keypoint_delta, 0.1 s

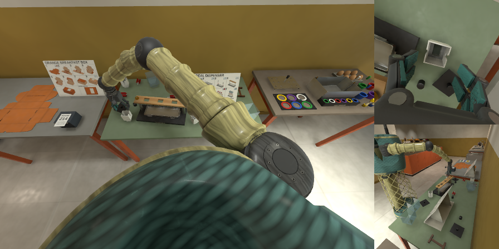R -511 752 644, 1 100 -1, -100 1 -3, 82. Base. Head -34 57. Camera 1635, 0 84 54, 100 0 0

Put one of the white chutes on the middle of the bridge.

R501507497499500501499500500 B500500500 E501500
